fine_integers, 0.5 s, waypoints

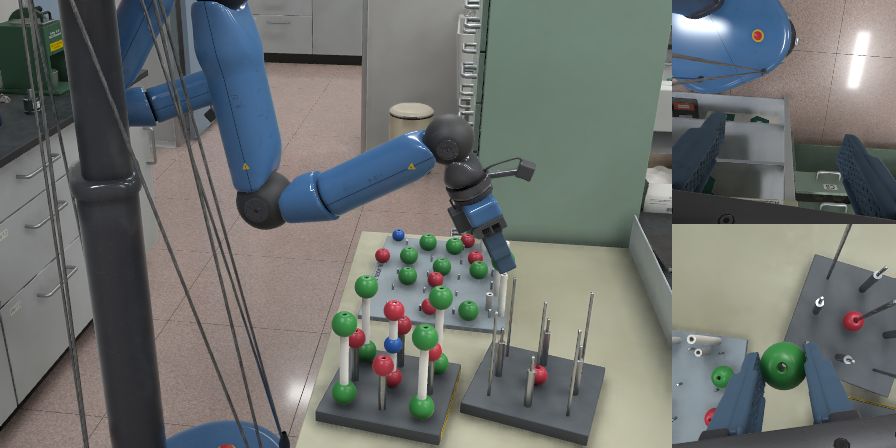R 473 -420 195, 43 -9 -90, -21 -98 0, 35. L 196 216 148, 0 0 -100, 54 84 0, 94. Base. Camera -114 -1432 761, 27 87 -41, 96 -29 0
47293,-41977,19532,30049,-3180,6906,3510,19606,21550,14760,8773,30155,-31,9400,0,0,0

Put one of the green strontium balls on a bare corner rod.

48342,-44496,20136,29826,-3730,6852,3043,19581,21569,14758,8773,30155,-29,9400,3,-2,-1
